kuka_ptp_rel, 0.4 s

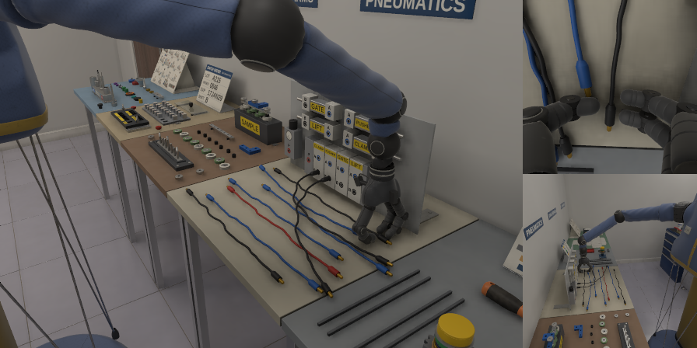R joints 78 53 -108 66 -62 0 110, 808 -632 3, 0 -5 -100, 100 -7 1, 26, tips 0 -25 159, 15 23 159, -15 24 160. Torso joints 869. Base. Camera 42 -1212 639, 51 74 -43, 82 -58 -3

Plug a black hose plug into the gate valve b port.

PTP_REL {A1 -0.20, A2 -0.10, A3 0.00, A4 -0.41, A5 0.16, A6 0.14, A7 -0.25}
GRIP(23.9)
SET_thumb({thumb_x 0.0, thumb_y 2.5, thumb_z -0.2})
SET_index({index_x 0.0, index_y -2.1, index_z 0.2})
SET_middle({middle_x 0.0, middle_y -2.4, middle_z -0.2})
